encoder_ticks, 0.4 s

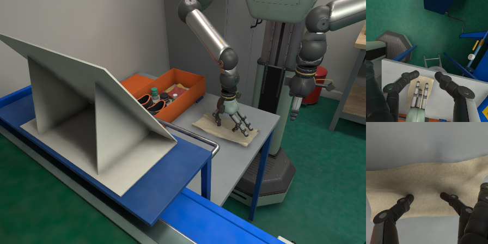R joints 76 7 -110 76 -65 -9 70, 498 -3 24, 0 1 -100, -1 100 1, 55, tips 0 -37 145, 23 102 129, 0 35 147, -23 103 129. L joints 101 47 -115 111 -71 1 -16, 482 246 184, 0 -1 -100, 98 18 0, 32, tips 0 26 145, 23 -103 129, 0 -24 147, -23 -101 130. Torso joints 886. Base. Camera 1274 372 711, -62 -49 -61, -59 80 -5
2909,2128,796,2918,1313,1947,2840,55,0,-37,145,23,102,129,0,35,147,-23,103,129,3194,2579,738,3316,1242,2054,1864,32,0,26,145,23,-103,129,0,-24,147,-23,-101,130,886,0,0,2048

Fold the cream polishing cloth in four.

2905,2126,793,2912,1317,1946,2836,55,0,-38,145,23,103,129,0,36,147,-23,102,129,3194,2579,738,3316,1242,2054,1864,32,0,25,145,23,-103,129,0,-24,147,-23,-103,128,886,0,0,2048
